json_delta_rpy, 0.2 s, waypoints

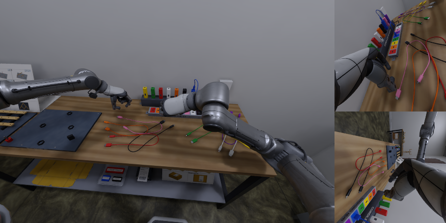R 549 33 188, 70 25 -67, -34 94 0, 15, tips 15 29 134, 16 73 135, 7 47 80, -11 43 71. L 651 300 101, 0 0 -100, -55 83 0, 14, tips 16 -30 122, 18 -72 124, 7 -47 80, -11 -43 71. Base. Head 4 42. Camera 139 8 557, 74 5 -68, 7 -100 0

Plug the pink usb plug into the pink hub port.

{"right": {"position": {"x": 0.2, "y": 28.8, "z": 0.2}, "rotation": {"roll": 0.1, "pitch": -0.1, "yaw": 0.0}, "thumb": {"thumb_x": -0.4, "thumb_y": -0.5, "thumb_z": -0.2}, "index": {"index_x": -0.5, "index_y": -0.4, "index_z": -0.2}, "middle": {"middle_x": -0.8, "middle_y": 0.1, "middle_z": 0.3}, "ring": {"ring_x": 0.0, "ring_y": -0.2, "ring_z": -0.6}}, "left": {"position": {"x": 6.4, "y": 23.4, "z": -3.1}, "rotation": {"roll": -0.1, "pitch": 0.1, "yaw": 9.5}, "thumb": {"thumb_x": 0.4, "thumb_y": 0.3, "thumb_z": 0.0}, "middle": {"middle_x": -0.1, "middle_y": 0.0, "middle_z": 0.1}, "ring": {"ring_x": 0.0, "ring_y": 0.0, "ring_z": 0.1}}, "head": {"pan": -0.1, "tilt": 0.0}}
